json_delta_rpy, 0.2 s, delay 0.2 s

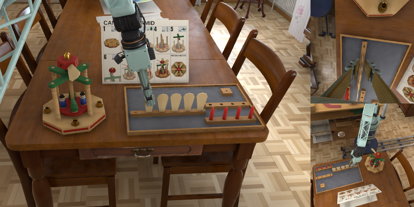R 672 -462 854, 0 -25 -97, 100 0 0, 25. Base. Camera -358 -345 1544, 82 -11 -57, -11 -99 4

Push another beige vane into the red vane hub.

{"arm": {"grip": 0.00}}
